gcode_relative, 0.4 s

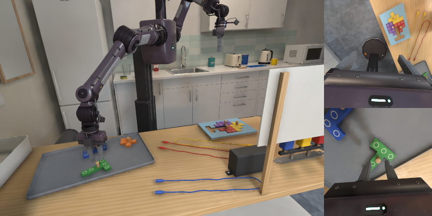R -49 -719 72, 0 -1 -100, 99 17 -1, 36. L 435 -41 478, 0 0 -100, 0 -100 0, 110. Base. Camera 465 -1263 538, -31 89 -35, 95 31 -5

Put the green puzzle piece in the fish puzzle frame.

T1 G91 G1 X-0.1 Y0.0 Z-16.8
